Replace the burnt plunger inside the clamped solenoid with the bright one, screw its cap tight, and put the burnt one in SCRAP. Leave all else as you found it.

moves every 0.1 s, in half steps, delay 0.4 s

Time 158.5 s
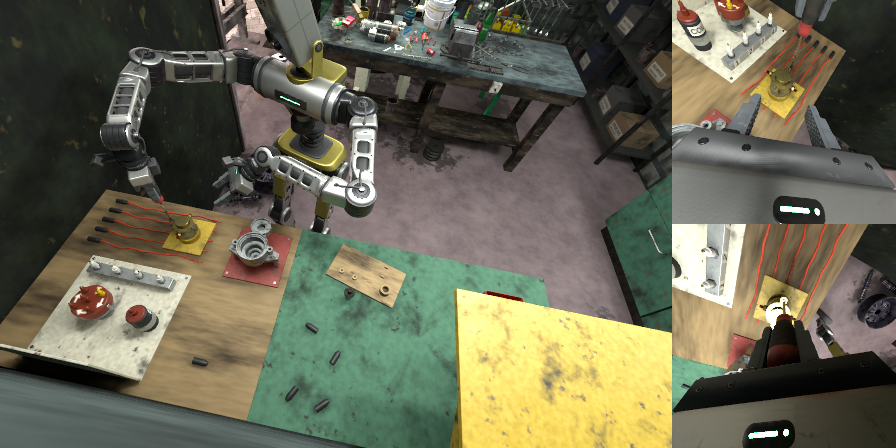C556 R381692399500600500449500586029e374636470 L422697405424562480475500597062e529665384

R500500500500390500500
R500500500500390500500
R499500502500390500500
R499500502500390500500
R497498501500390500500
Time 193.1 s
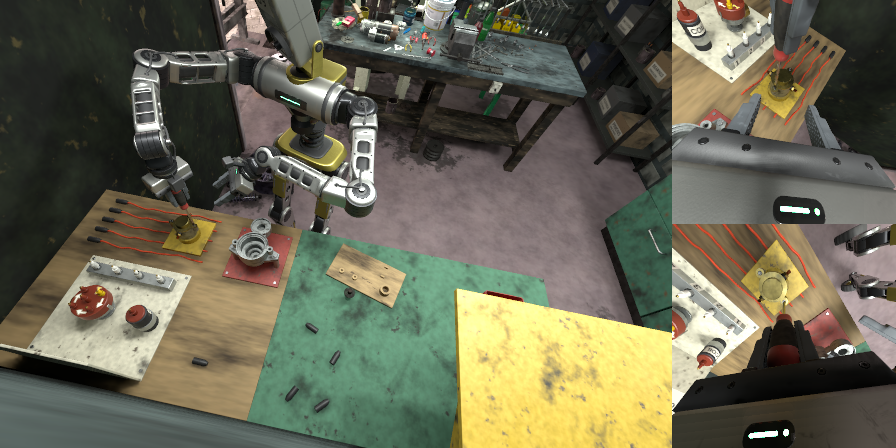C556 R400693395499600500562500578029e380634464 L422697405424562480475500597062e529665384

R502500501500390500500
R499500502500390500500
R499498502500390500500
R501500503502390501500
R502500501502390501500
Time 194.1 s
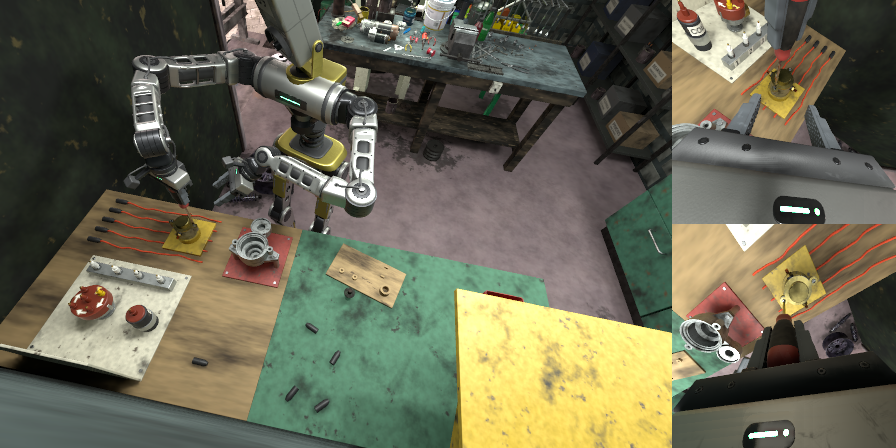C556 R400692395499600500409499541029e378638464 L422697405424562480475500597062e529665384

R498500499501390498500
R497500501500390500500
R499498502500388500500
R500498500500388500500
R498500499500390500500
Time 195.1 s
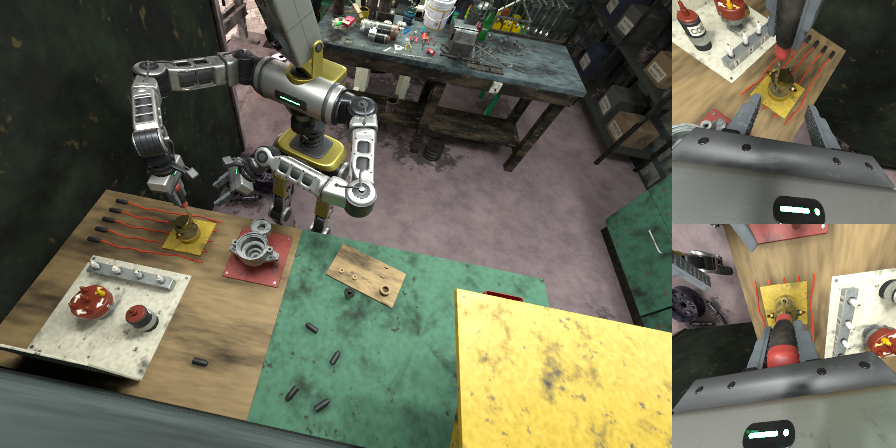C556 R399692395500600500502500400029e377642464 L422697405424562480475500597062e529665384

R500506500500434500500
R500510500
R500508500
hold
R500504500
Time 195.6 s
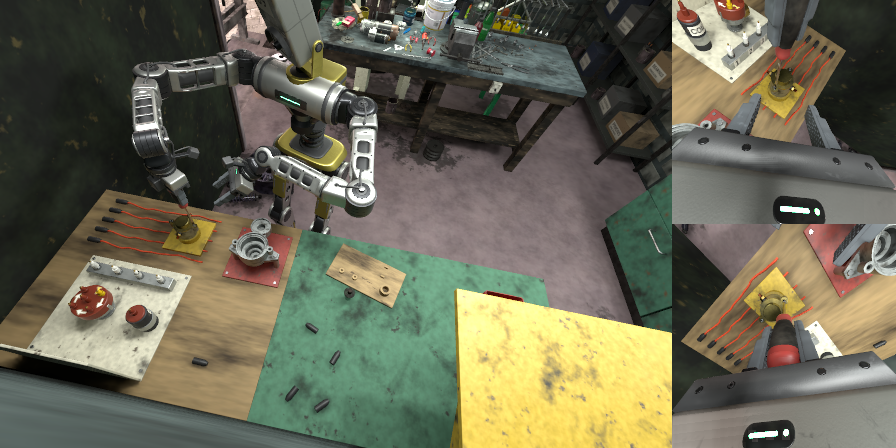C556 R399692395500600500583500445029e377643463 L422697405424562480475500597062e529665384

hold
R500504500502506501500
R500504500500544500500
R499504502500586500500
R499504502500608500500
R501504503500612500500
R501504503500612500500
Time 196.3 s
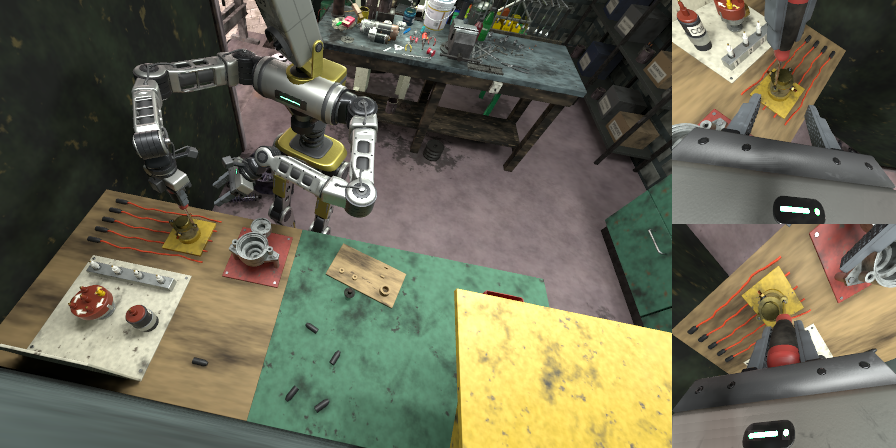C556 R399693395499600500585500447029e377643463 L422697405424562480475500597062e529665384

R502504501500612500500e501492503
R500504500501614498500
R502504501501614498500
R502504501500612500500
R502504501500612500500
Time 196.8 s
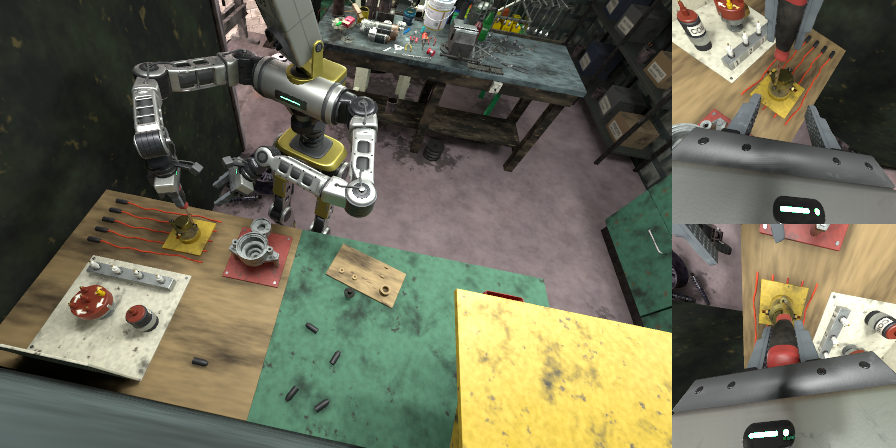C556 R399693395499600500512500401029e377643464 L422697405424562480475500597062e529665384

R502504501500612500500
R503504499500612500500e503490499
R503504499500612500500
R501504498500614500500
R501504498500612500500
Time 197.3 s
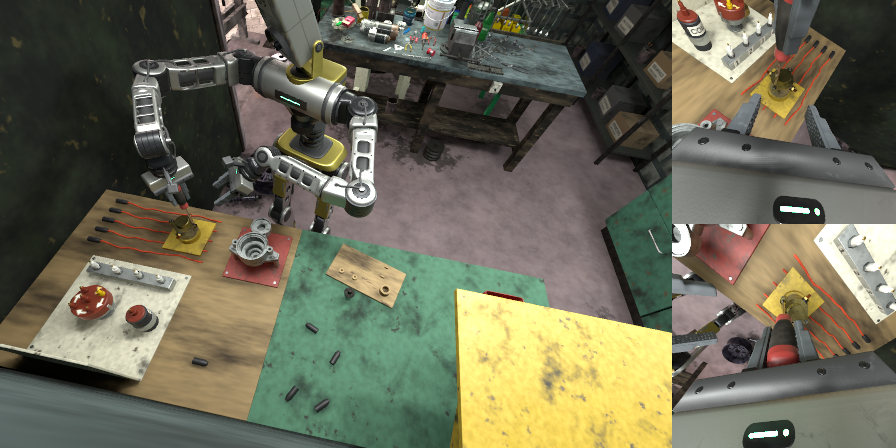C556 R399693395499600500422499437029e377641464 L422697405424562480475500597062e529665384

R501504498500612500500
R501504498500612500500
R501504498498612499500e503490499
R498504499498612499500
R498504499500612500500
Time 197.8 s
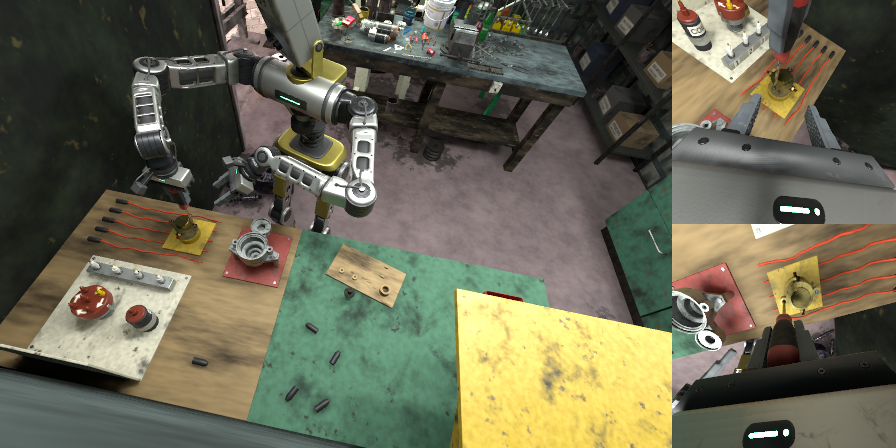C556 R400693395499600500406499533029e378639463 L422697405424562480475500597062e529665384

R499504497500612500500
R499504497500612500500
R498504499500612500500
R498504499500606500500e503488502
R500498500500568500500
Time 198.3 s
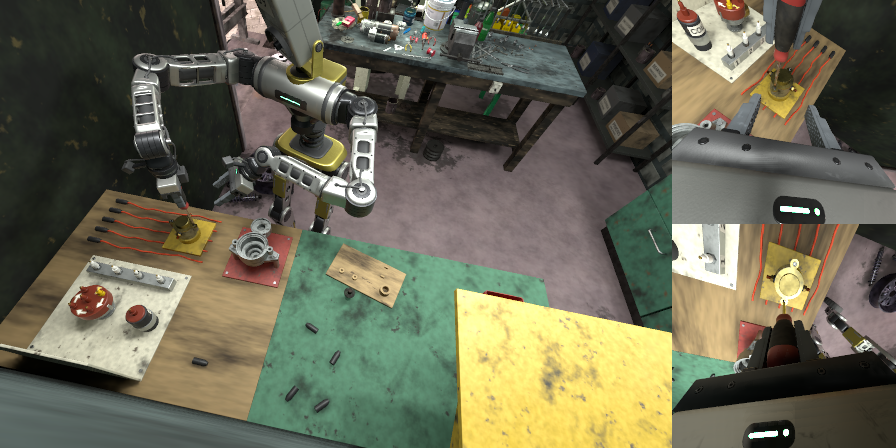C556 R400693395500600500477500597029e379637463 L422697405424562480475500597062e529665384

R500492500500520500500
R500492500500460500500
R500494500500414500500
R502498501500394500500
R502498501500390500500
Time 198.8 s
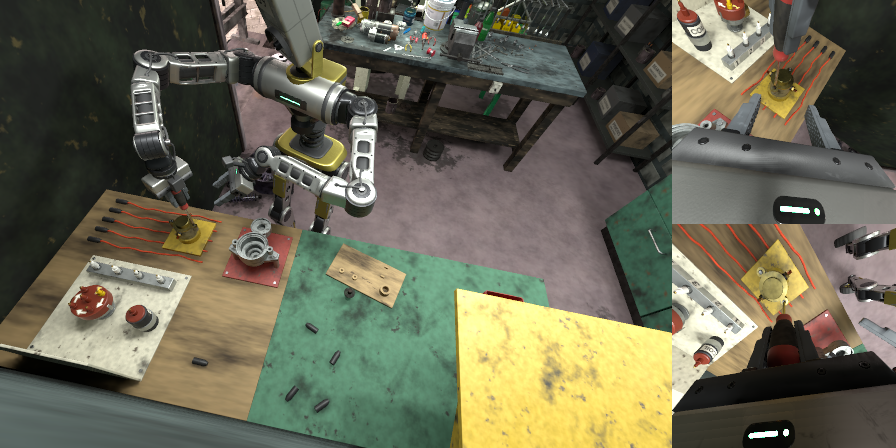C556 R400693394500600500561500579029e380634463 L422697405424562480475500597062e529665384

R502500501500390500500
R500500500500390500500
R499500502500390500500
R499500502500390500500e498500503
R499500502500390500500
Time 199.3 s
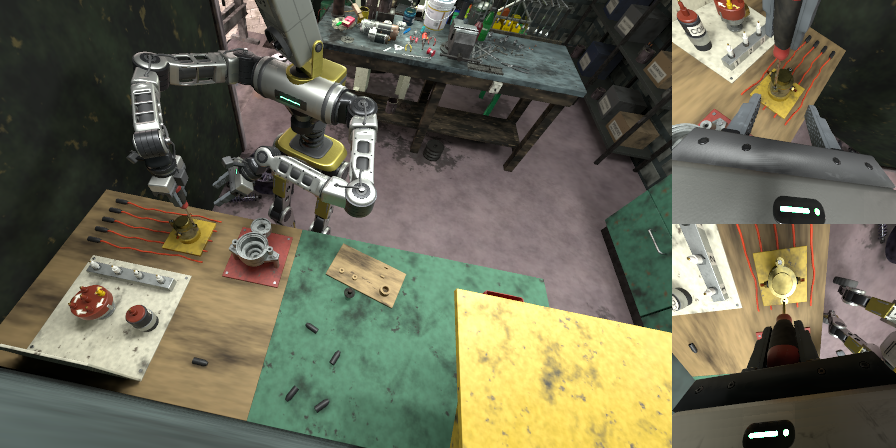C556 R400692395499600500496500600029e379636463 L422697405424562480475500597062e529665384

R500498500500390500500
R500500500500388500500
R499500502500388500500
R499500502500390500500
R500500500500390500500
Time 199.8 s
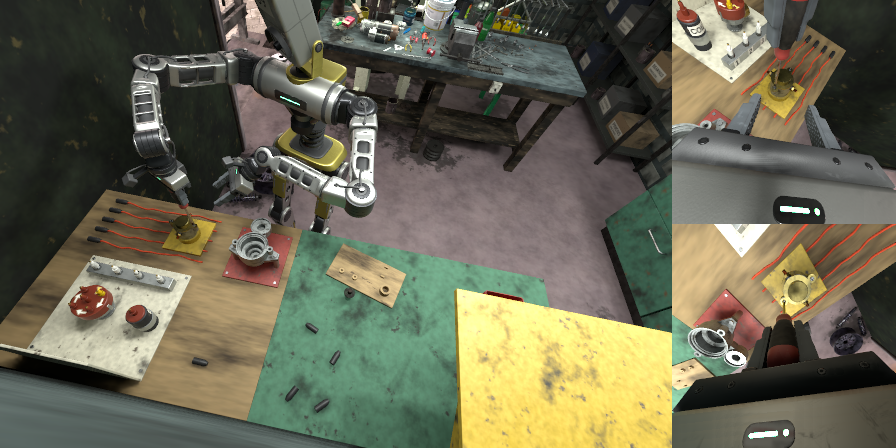C556 R400692395499600500414500550029e378637464 L422697405424562480475500597062e529665384

R500500500502390501500
R500500500502390501500
R500498500500388500500
R498500499500388500500
R498500499500390500500
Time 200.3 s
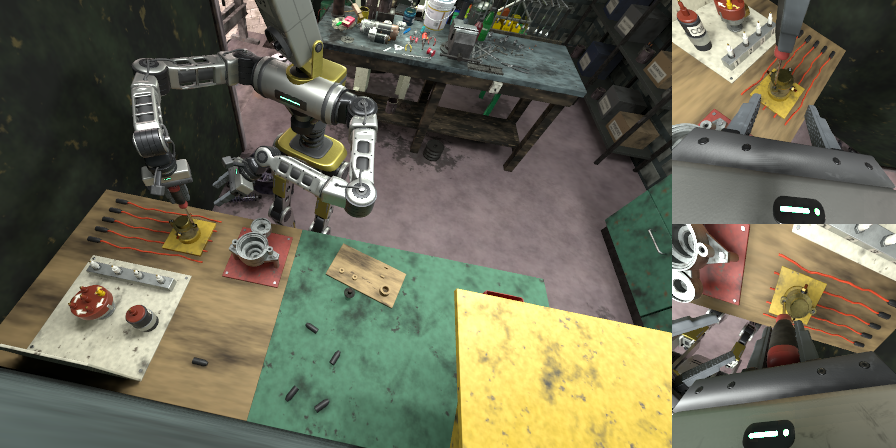C556 R400692395500600500411500453029e377640464 L422697405424562480475500597062e529665384

R500500500503390499500e502502497
R500498500502390501500
R498498499500388500500
R498500499500388500500
R498502499500398500500
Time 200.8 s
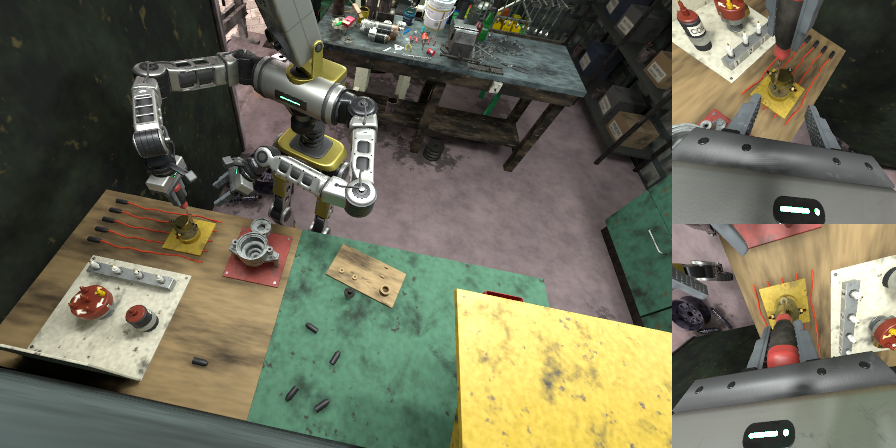C556 R399692395500600500492500400029e377642463 L422697405424562480475500597062e529665384

R501506498500434500500
R501510498500482500500
R500508500500540500500
R500506500500586500500e499492504
R499504502500608500500
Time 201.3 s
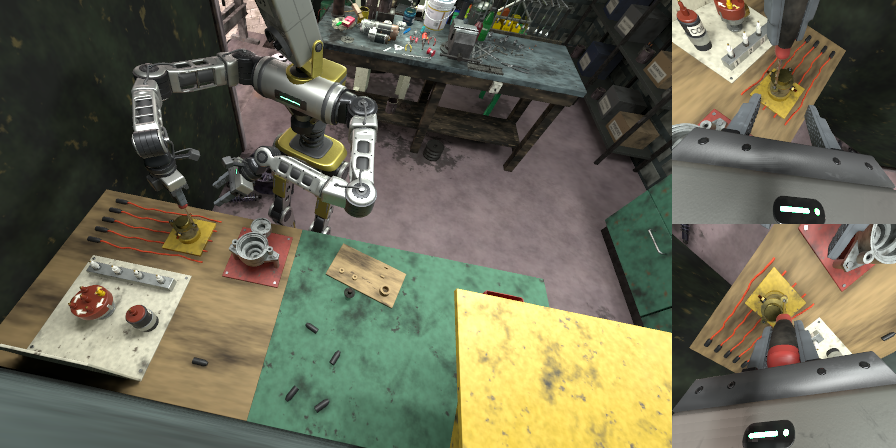C556 R399692395499600500579500439029e377644463 L422697405424562480475500597062e529665384

R501504503500612500500
R501504503500612500500
R502504501500612500500
R502504501500612500500
R502504501500614500500
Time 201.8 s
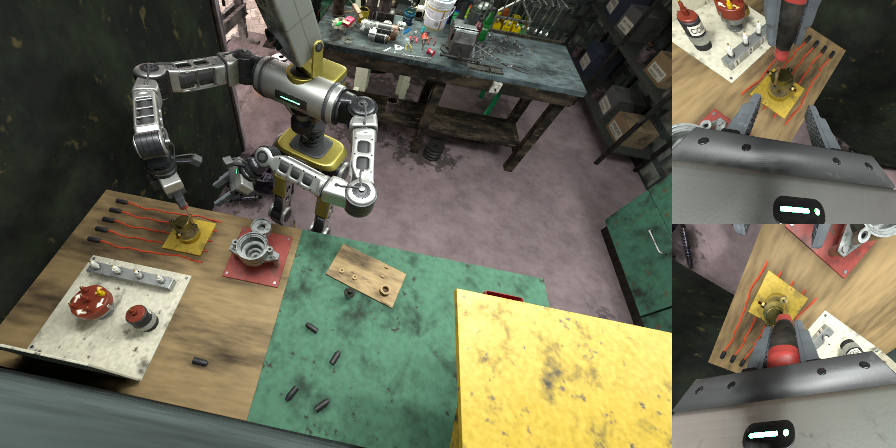C556 R399693395500600500550500413029e377643463 L422697405424562480475500597062e529665384

R502504501498614499500
R502504501498612499500
R503504499500612500500e503492499
R501504498500612500500
R501504498500612500500
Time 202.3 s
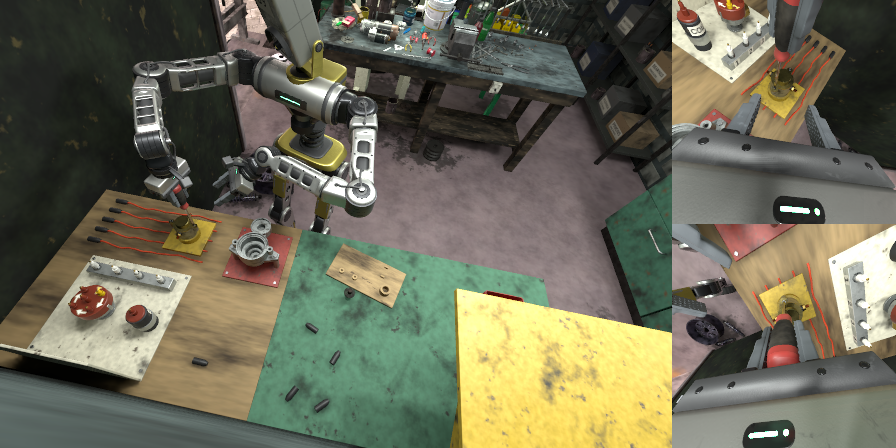C556 R399693395499600500453500412029e377642463 L422697405424562480475500597062e529665384

R500504500498614499500
R501504498498614499500
R501504498498612499500e502488501
R501504498500612500500
R501504498500612500500
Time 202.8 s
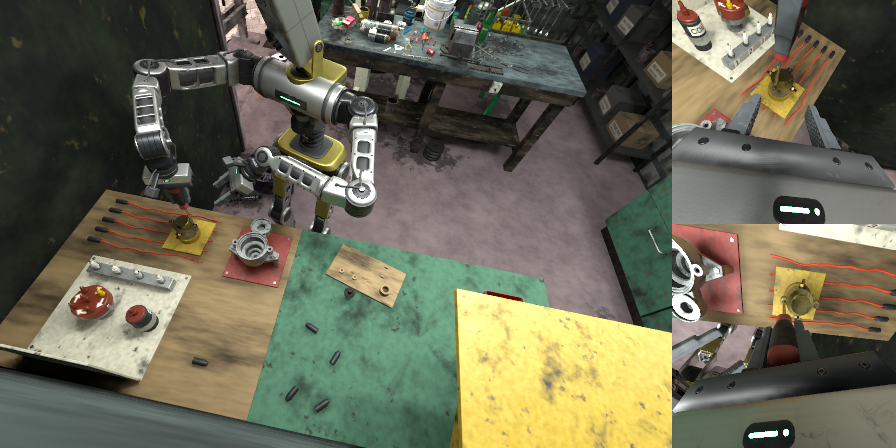C556 R400693395499600500400499493029e378640463 L422697405424562480475500597062e529665384

R501504498500612500500
R499504497500614500500
R498504499498614499500
R498504499498612499500
R498504499500612500500
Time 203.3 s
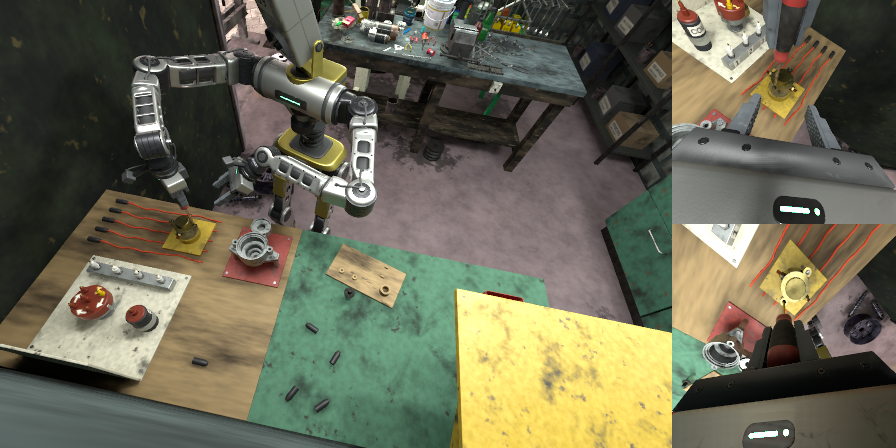C556 R400693395499600500441499581029e378638463 L422697405424562480475500597062e529665384

R498504499500606500500e504486501
R500504500500568500500
R500504500500528500500
R500504500500506500500
hold
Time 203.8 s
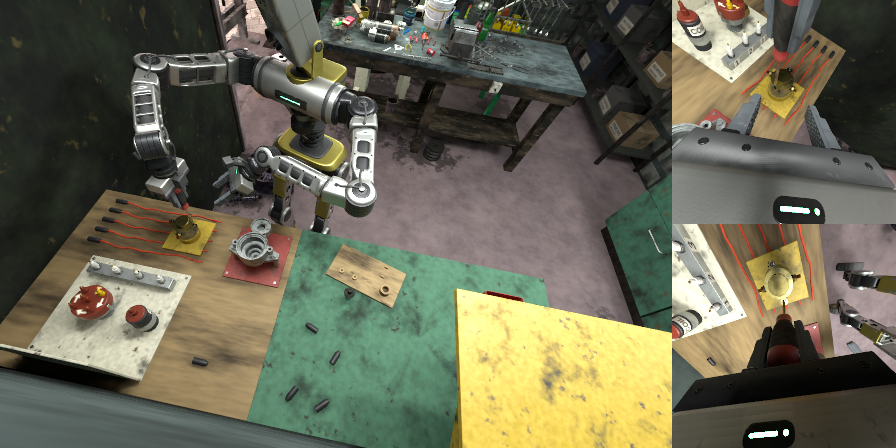C556 R400693394500600500537500593029e379636463 L422697405424562480475500597062e529665384

hold
R500498500
R500492500500492500500
R500492500500456500500
R500494500500416500500
R502498501500394500500
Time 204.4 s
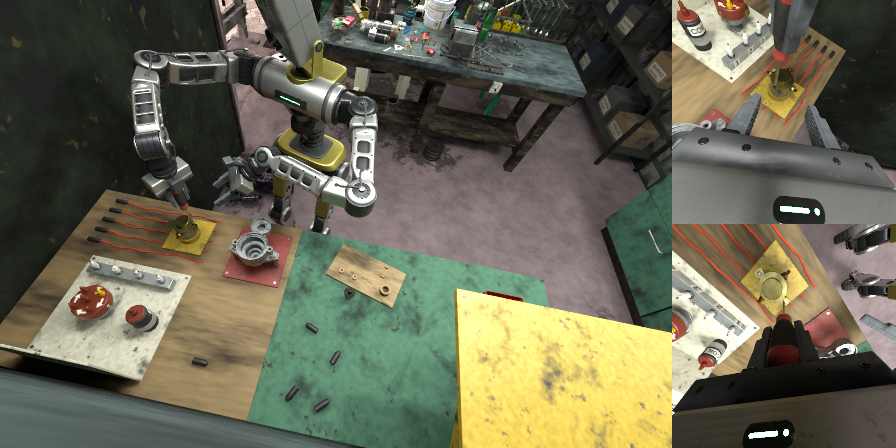C556 R400693394500600500563500578029e380634463 L422697405424562480475500597062e529665384

R500500500500390500500
R502500501500390500500
R499500502500390500500
R502500501500388500500
R501500503500388500500
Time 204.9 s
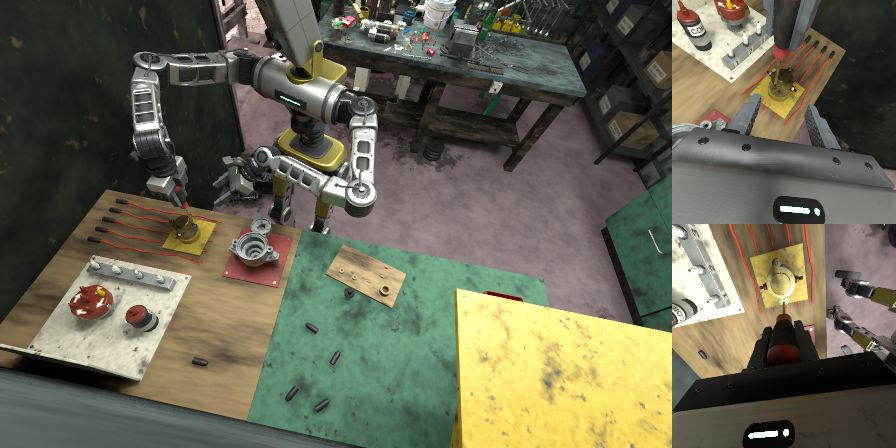C556 R400692394500600500507500600029e379635464 L422697405424562480475500597062e529665384

R499500502500390500500
R499500502500390500500
R500500500500390500500e500500500
R500500500502390501500
R500498500500390500500
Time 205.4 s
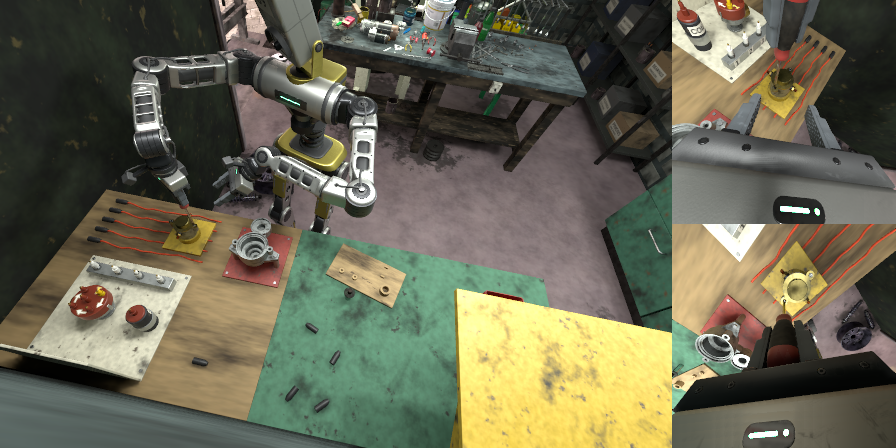C556 R400692395500600500419500558029e378638464 L422697405424562480475500597062e529665384

R500500500500388500500
R499500502500388500500
R499500502500390500500
R498500499500390500500
R498500499500390500500
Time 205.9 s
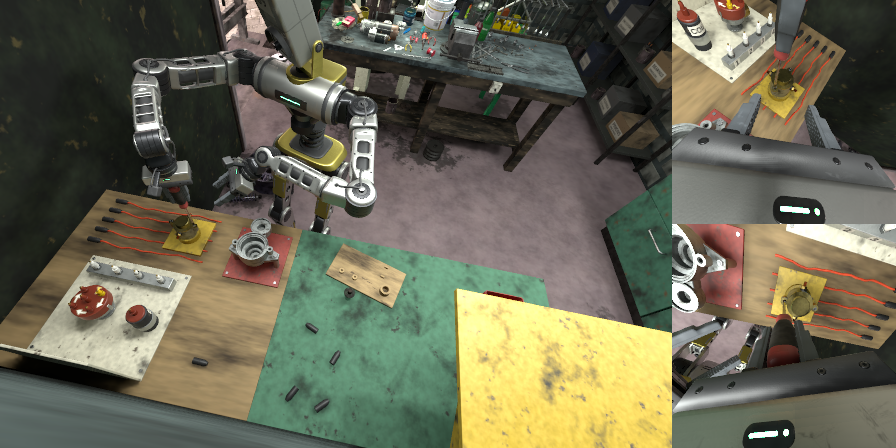C556 R400692395500600500407500463029e378640464 L422697405424562480475500597062e529665384

R500500500502388501500
R500498500502388501500
R499498497500390500500
R499500497500390500500e501500498
R498500499500390500500
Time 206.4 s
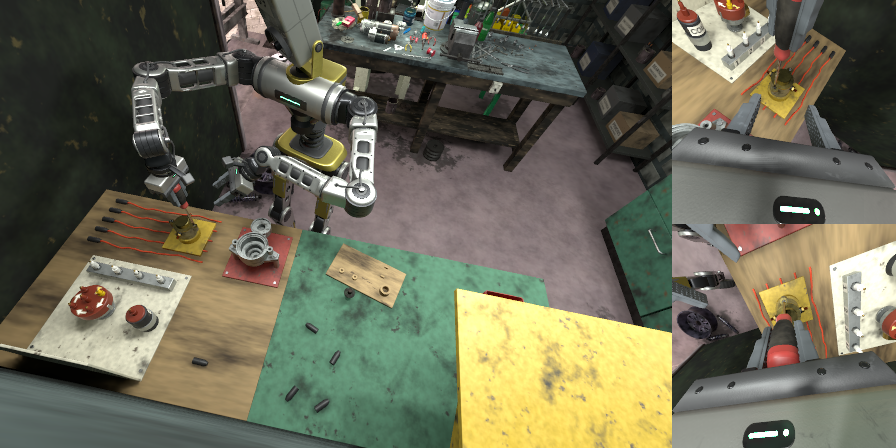C556 R399692395500600500482500402029e377642464 L422697405424562480475500597062e529665384

R500500500500396500500
R500506500502434501500
R500512500502482501500
R500510500500540500500
R499506502500586500500
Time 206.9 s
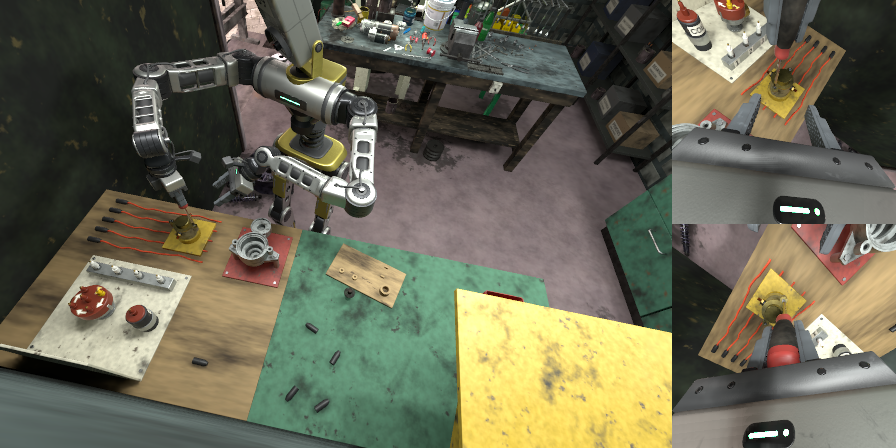C556 R399692395500600500574500432029e377643463 L422697405424562480475500597062e529665384

R499504502500608500500
R500504500500612500500
R502504501500612500500e499492504
R502504501500612500500
R502504501500612500500
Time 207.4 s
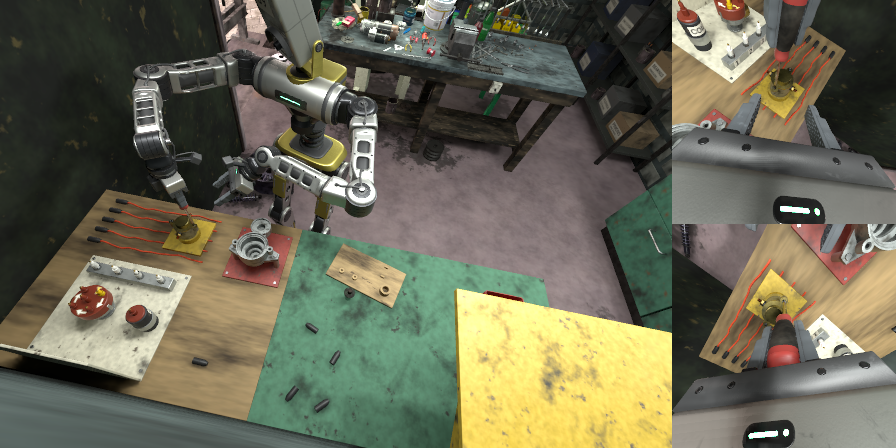C556 R399693395499600500558500419029e377644463 L422697405424562480475500597062e529665384

R502504501500612500500
R502504501498614499500
R502504501498614499500
R502504501500612500500
R501504498500612500500e502490501
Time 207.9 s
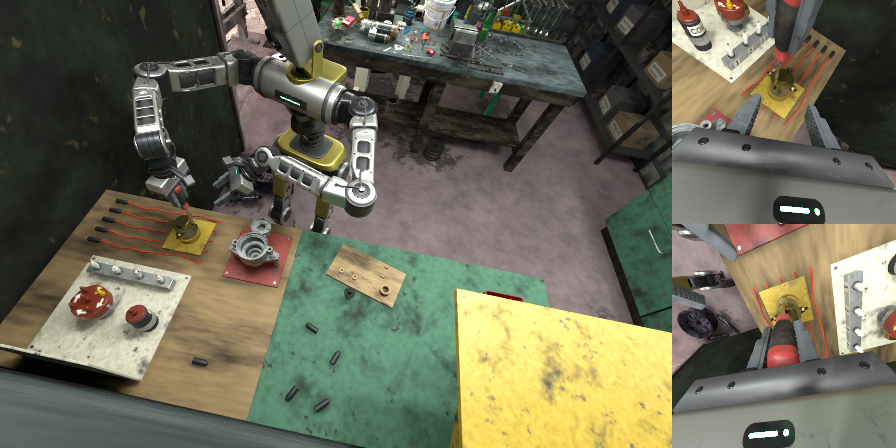C556 R399693395499600500462500407029e377642463 L422697405424562480475500597062e529665384

R501504498500612500500
R501504498500612500500
R501504498500612500500
R501504498498614499500
R501504498498614499500
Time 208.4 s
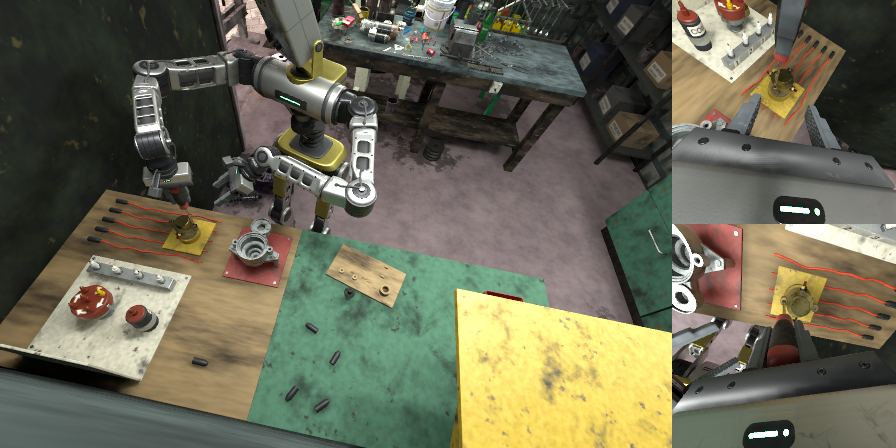C556 R400693395499600500401499483029e378641463 L422697405424562480475500597062e529665384

R501504498500612500500
R501504498500612500500e504486501
R501504498500612500500
R500504500498612499500
R498504499498612499500
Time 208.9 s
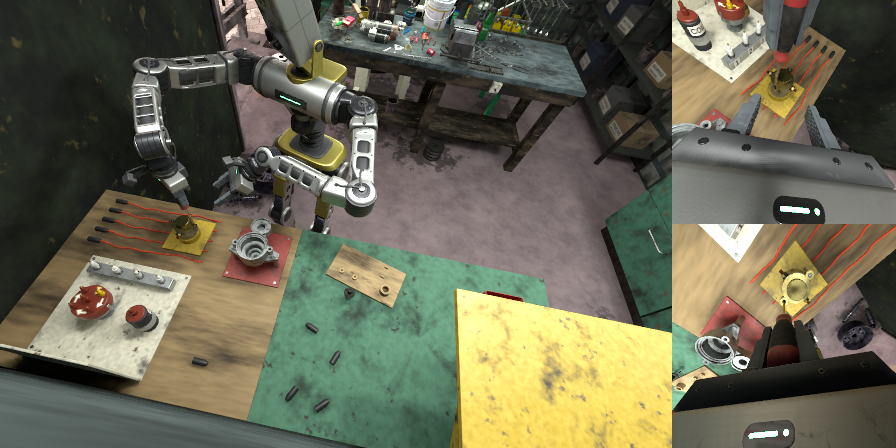C556 R400693395500600500433500575029e378639463 L422697405424562480475500597062e529665384

R498504499500614500500
R498504499500606500500
R500498500500568500500
R500492500500520500500
R500492500500460500500
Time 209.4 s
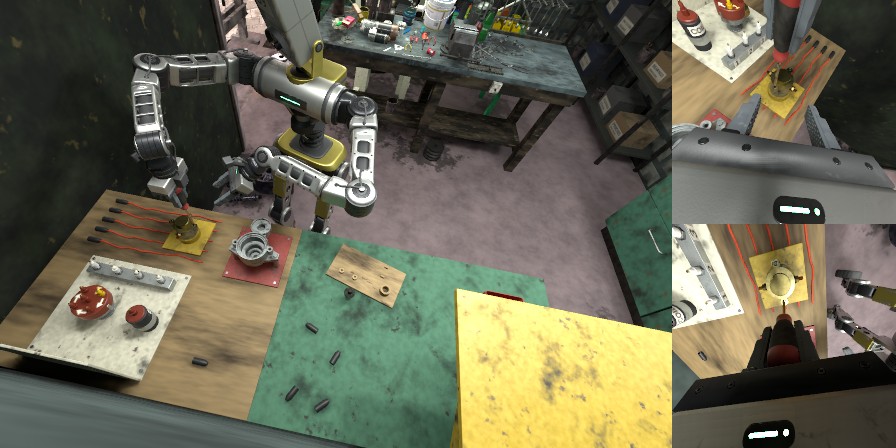C556 R400693395500600500527500596029e379636464 L422697405424562480475500597062e529665384

R500494500500414500500
R500498500500394500500
R500500500500390500500
R502500501500390500500
R502500501500390500500
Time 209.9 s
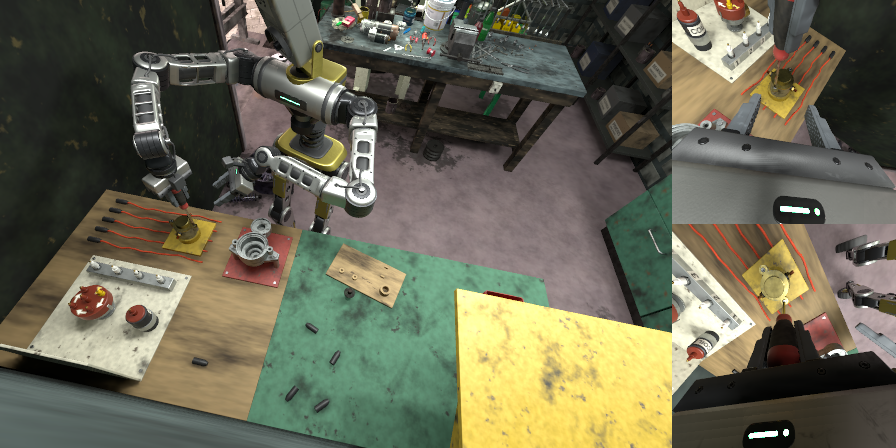C556 R400692394499600500545500590029e379635463 L422697405424562480475500597062e529665384

R501500503500390500500
R499500502500390500500e498500503
R499498502500390500500
R500498500500388500500
R500500500502388501500
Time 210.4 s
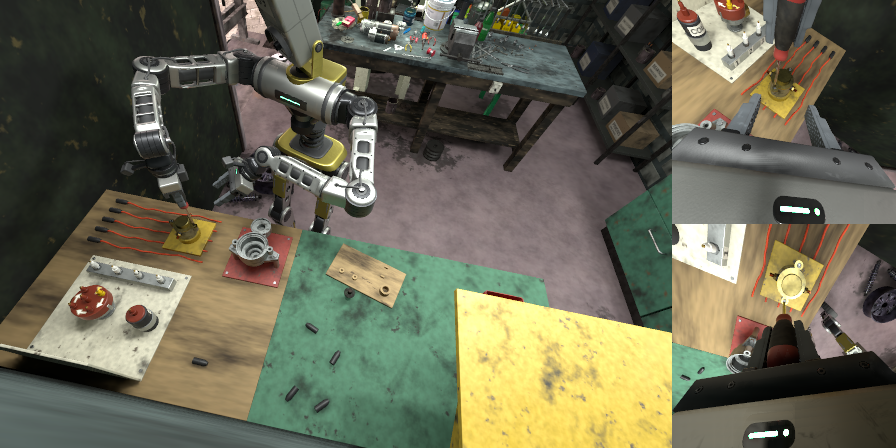C556 R400692395500600500449500586029e378638463 L422697405424562480475500597062e529665384

R500500500500390500500
R499500502500390500500
R499500502500390500500
R500500500500388500500
R500500500500388500500
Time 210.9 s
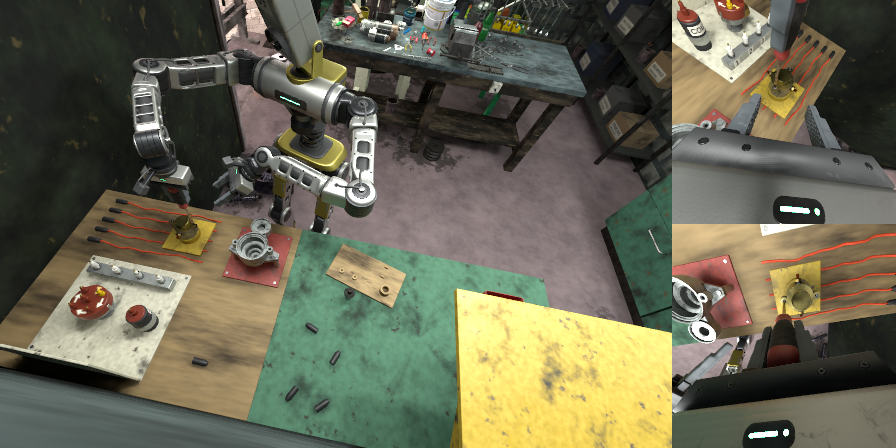C556 R400692395499600500400499502029e378640464 L422697405424562480475500597062e529665384

R497500501502390501500
R497500501502390501500
R498498499500390500500
R501498498500390500500e500500500
R500500500500388500500
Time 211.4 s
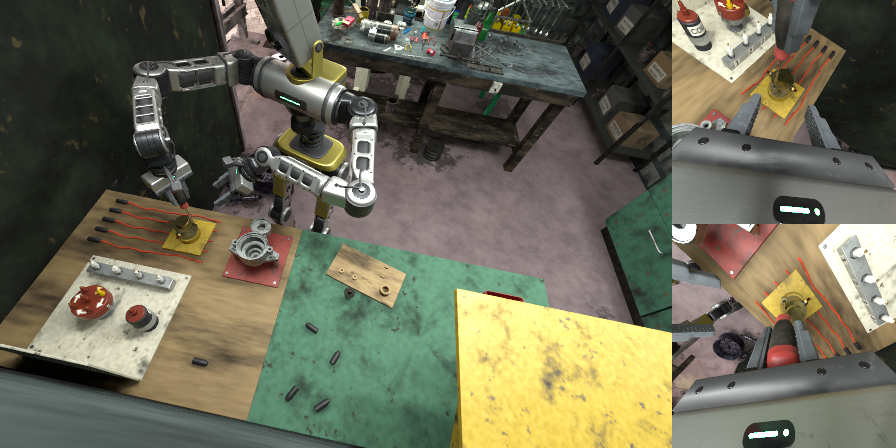C556 R400692395500600500445500416029e377642464 L422697405424562480475500597062e529665384

R501500498500388500500
R498500499503390499500
R501500498502398501500
R501506498500434500500
R500512500500474500500
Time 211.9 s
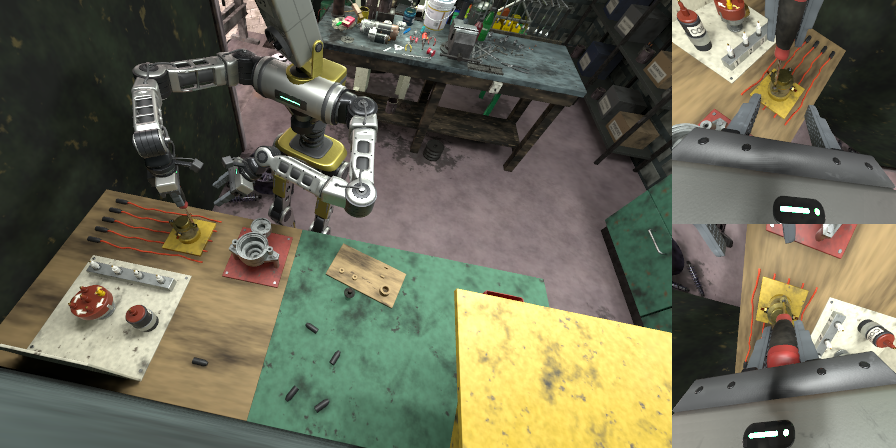C556 R399692395499600499542500409029e377643463 L422697405424562480475500597062e529665384

hold
hold
R500504500500546500500
R499504502500590500500
R499504502500610500500e500494500
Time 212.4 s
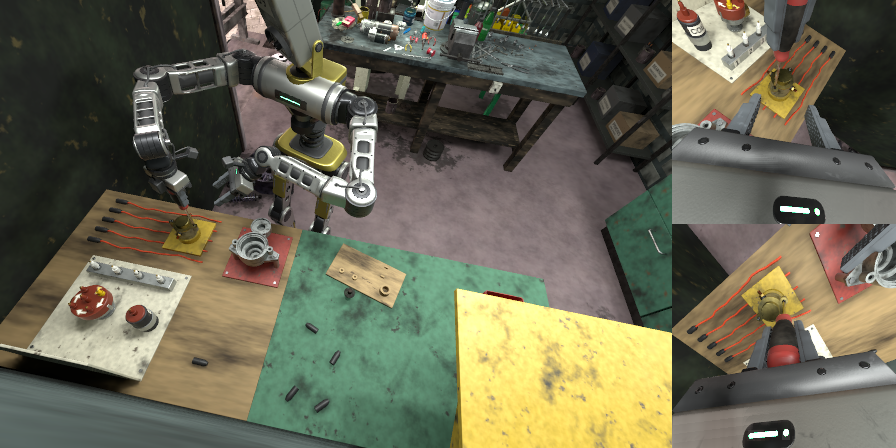C556 R399693395500600500586500449029e377645463 L422697405424562480475500597062e529665384

R499504502500612500500
R502504501500612500500
R502504501500612500500
R502504501500612500500
R502504501500614500500e501492503
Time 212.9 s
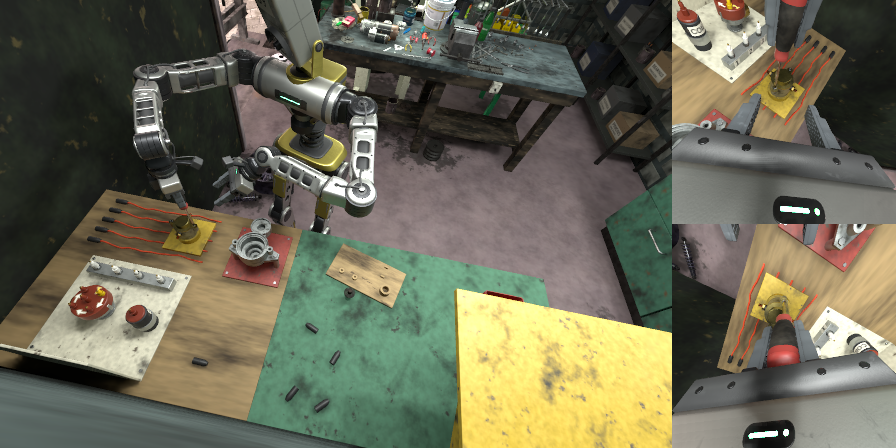C556 R399693395499600500541500409029e377644463 L422697405424562480475500597062e529665384

R502504501500614500500
R502504501500612500500
R503504499500612500500
R503504499498612499500
R503504499498612499500
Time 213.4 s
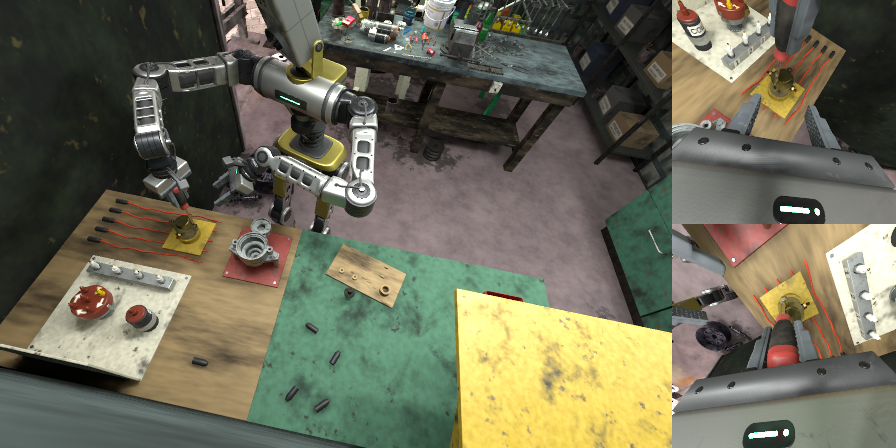C556 R399693395499600500444500417029e377643463 L422697405424562480475500597062e529665384

R501504498498614499500e502488501
R501504498500614500500
R501504498500612500500
R501504498500612500500
R501504498498612499500
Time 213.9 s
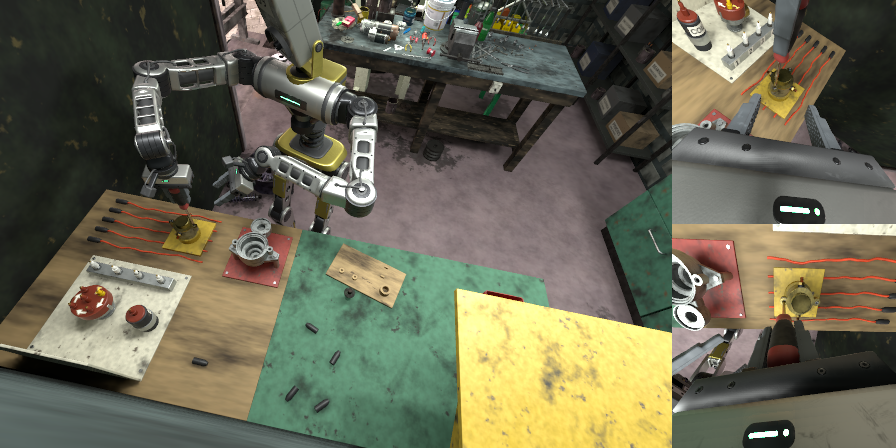C556 R400693395499600500400499503029e377641464 L422697405424562480475500597062e529665384

R501504498498612499500
R499504497500612500500
R499504497500614500500
R499504497500614500500
R498504499498612499500
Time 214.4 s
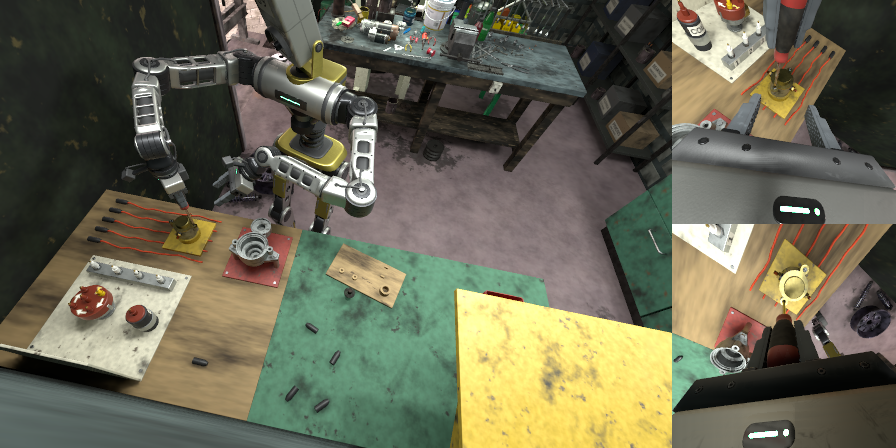C556 R400693395499600500449500586029e378639463 L422697405424562480475500597062e529665384

R498504499498604499500
R498498499500568500500
R501492498500520500500
R500492500500462500500
R502494501500416500500e499500502
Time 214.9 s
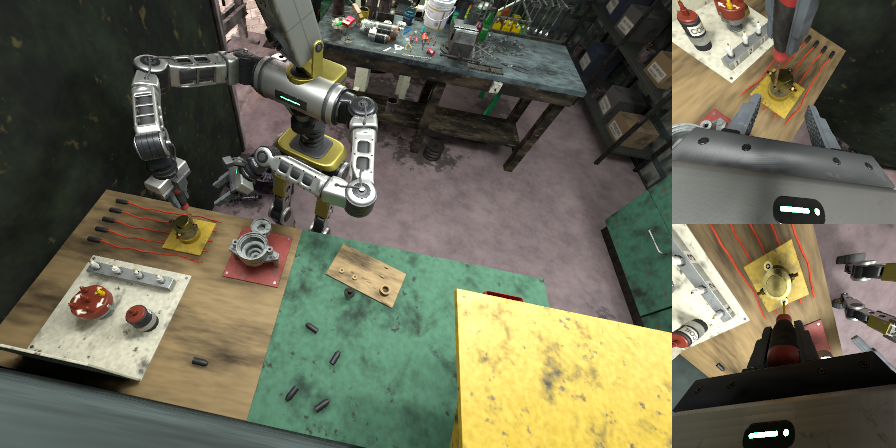C556 R400693395500600500546500589029e379637463 L422697405424562480475500597062e529665384

R500498500500394500500
R500498500500390500500
R502500501500390500500
R501500503500390500500
R499500502500388500500
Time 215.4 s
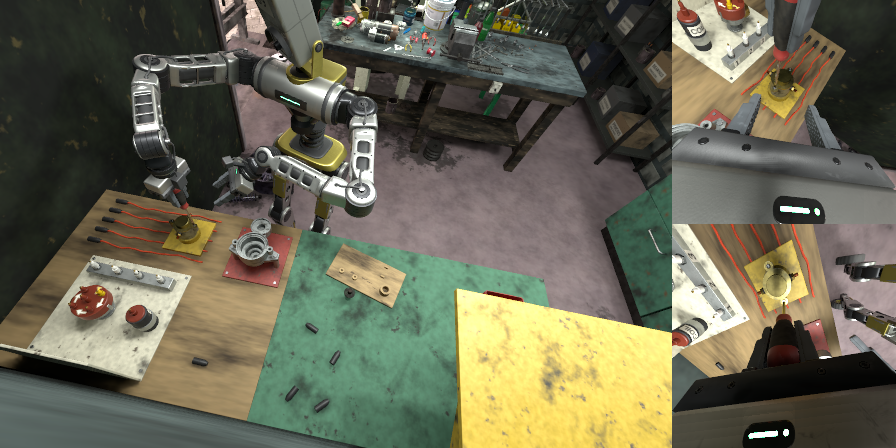C556 R400692395500600500527500596029e379637463 L422697405424562480475500597062e529665384

R500500500500388500500
R502500501500390500500
R501500503500390500500e498500503
R499500502500390500500
R500498500500388500500
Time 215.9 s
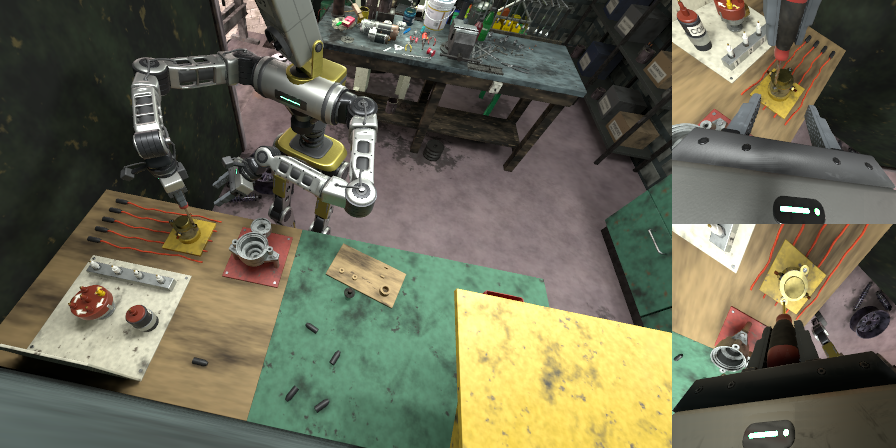C556 R400692395500600500432500574029e378639463 L422697405424562480475500597062e529665384

R500500500500388500500
R497500501500390500500
R497500501502390501500
R500500500502390501500
R500500500500390500500
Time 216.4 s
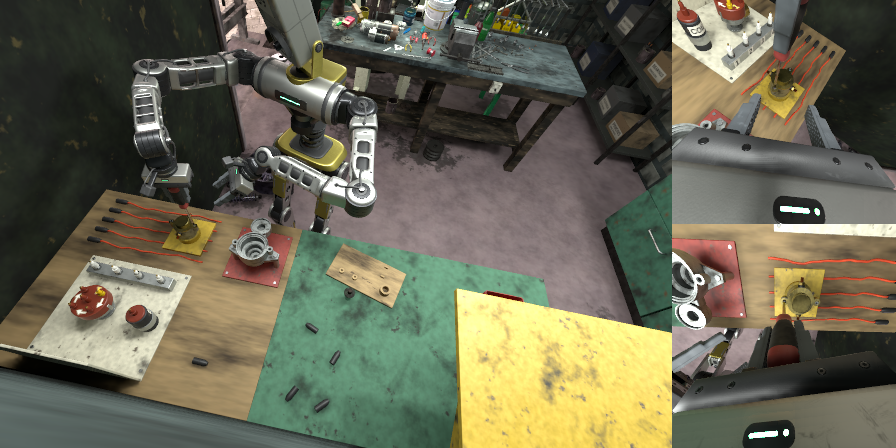C556 R400692395500600500402500482029e378640464 L422697405424562480475500597062e529665384

R500500500500388500500
R498498499500388500500
R498500499503390499500
R498500499503390499500
R501500498500390500500e501498498
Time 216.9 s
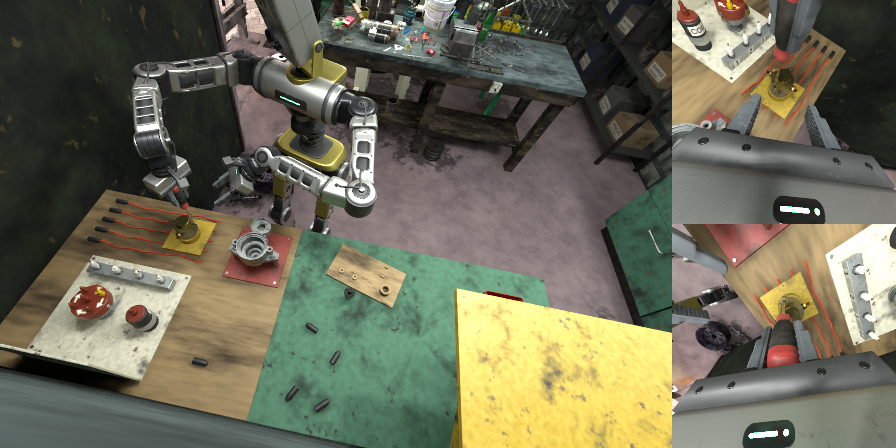C556 R399692395499600500463499407029e377643463 L422697405424562480475500597062e529665384

R501498498500390500500
R500500500500396500500
R500506500500434500500
R500512500500482500500
R500508500500540500500
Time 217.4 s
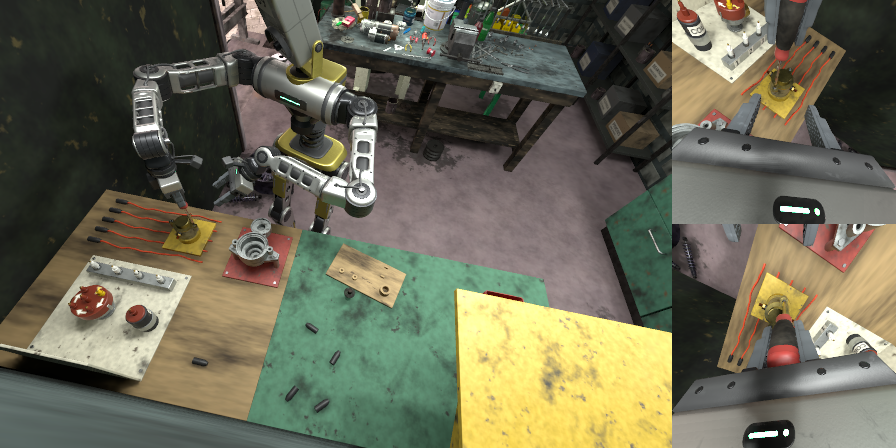C556 R399692395499600500559500419029e377644463 L422697405424562480475500597062e529665384

R499504502500582500500
R499504502500604500500
R499504502500610500500
R502504501500610500500
R502504501500610500500
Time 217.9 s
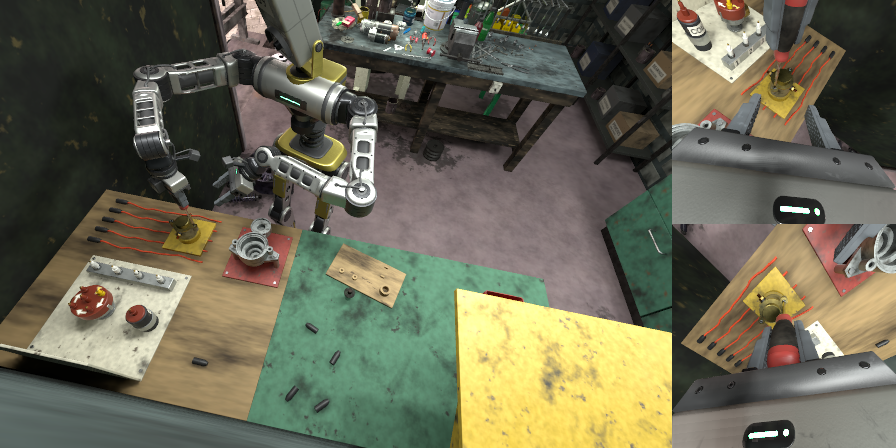C556 R399694395499600500573500432029e377645463 L422697405424562480475500597062e529665384

R502504501500610500500e501490503
R502504501500610500500
R502504501500610500500
R502504501500604500500
R502504501498582499500
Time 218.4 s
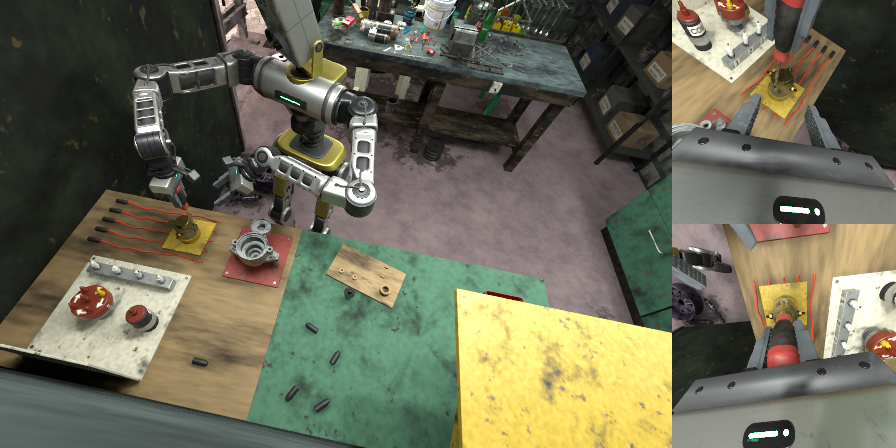C556 R399694395499600500485500401029e377644463 L422697405424562480475500597062e529665384

R500504500500560500500
R501504498501548498500
R501504498500544500500
R503504499500544500500
R500504500498544499500
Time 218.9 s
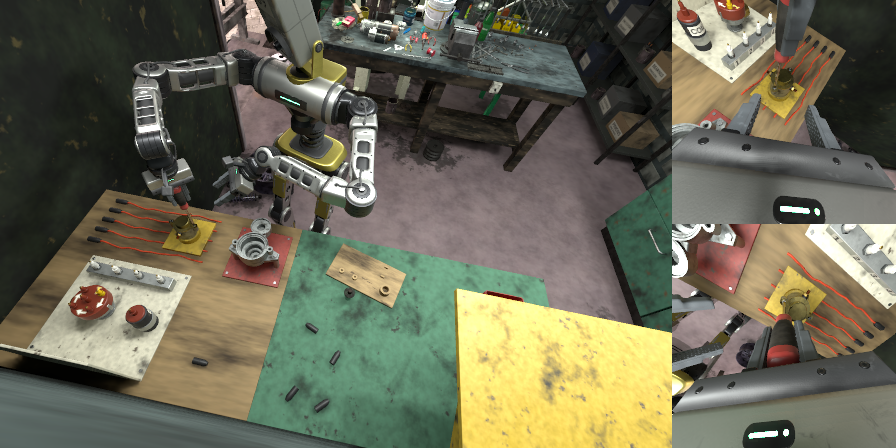C556 R400694395499600500416499446029e377642464 L422697405424562480475500597062e529665384

R500504500498546499500
R501504498498542499500
R501504498500528500500
hold
hold
